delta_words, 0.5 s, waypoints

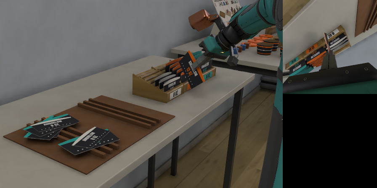R 196 311 1144, -57 72 38, -74 -26 -62, 0. Camera 430, 1 34 94, 100 -2 0

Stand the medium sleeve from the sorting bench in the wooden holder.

R left 35 up 34 away 76 tipaway 9 ccw 39 tipright 31 open 1
